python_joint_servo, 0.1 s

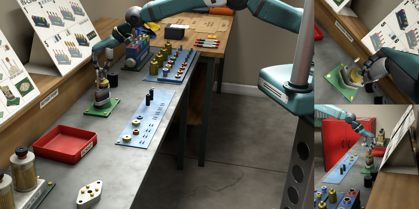R joints -66 60 51 29 -2, 364 719 962, 4 4 -100, 39 92 5, 1, tips 16 38 124, 21 53 125, 3 55 125. Torso joints 637. Base. Camera -1018 938 1472, 86 -28 -42, -29 -96 3
arm.servo_j([-1.152, 1.048, 0.894, 0.501, -0.026])
arm.gripper.move(0.001)
arm.move_thumb(0.016, 0.038, 0.124)
arm.move_index(0.021, 0.053, 0.125)
arm.move_middle(0.003, 0.055, 0.125)
torso.move(0.637)
base.move(0.000, 0.000, 0.000)

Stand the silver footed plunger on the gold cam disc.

arm.servo_j([-1.153, 1.053, 0.893, 0.499, -0.026])
arm.gripper.move(0.000)
arm.move_thumb(0.017, 0.052, 0.119)
arm.move_index(0.020, 0.045, 0.122)
arm.move_middle(0.005, 0.049, 0.122)
